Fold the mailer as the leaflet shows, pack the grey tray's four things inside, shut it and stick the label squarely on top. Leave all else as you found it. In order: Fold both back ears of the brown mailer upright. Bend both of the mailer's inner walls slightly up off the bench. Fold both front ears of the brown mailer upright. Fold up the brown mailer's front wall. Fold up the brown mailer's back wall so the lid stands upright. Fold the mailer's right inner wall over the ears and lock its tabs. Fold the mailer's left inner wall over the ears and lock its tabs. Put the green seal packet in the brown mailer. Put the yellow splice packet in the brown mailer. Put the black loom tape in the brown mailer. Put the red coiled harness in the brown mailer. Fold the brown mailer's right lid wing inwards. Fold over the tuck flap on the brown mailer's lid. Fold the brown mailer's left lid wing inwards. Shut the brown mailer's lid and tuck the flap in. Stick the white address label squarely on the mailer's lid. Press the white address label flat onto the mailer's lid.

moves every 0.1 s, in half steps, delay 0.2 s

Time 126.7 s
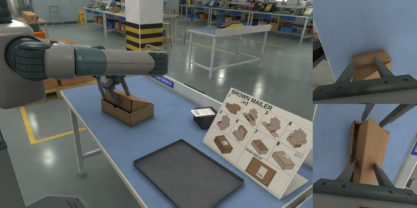C526 R456643554529591529564459565070e500568479 L430652587521596481574497567069e337587627

R476526473500500500506 L497518497
R487540484
R492542490
R494540492
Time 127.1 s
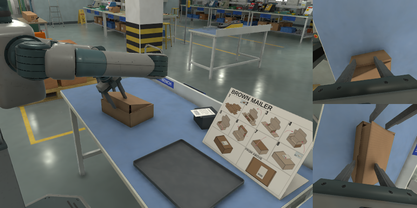C526 R452647549530590531563457564076e499572479 L431652587521596481574497567069e337587627

R495532493
R496526495
R498520496
hold
